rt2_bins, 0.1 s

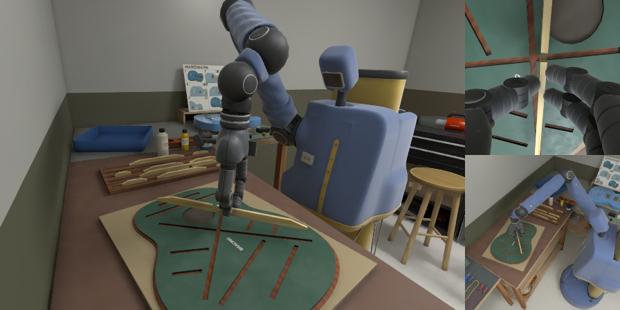R 717 139 83, 3 -2 -100, -78 -62 -1, 4, tips 0 -14 177, 15 12 178, -15 12 178. Base. Camera 1038 541 377, -60 -73 -33, -78 62 3

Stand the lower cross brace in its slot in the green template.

0 129 132 124 128 128 134 255 128 128 128 128 128 128 128 128 128 128 128 128
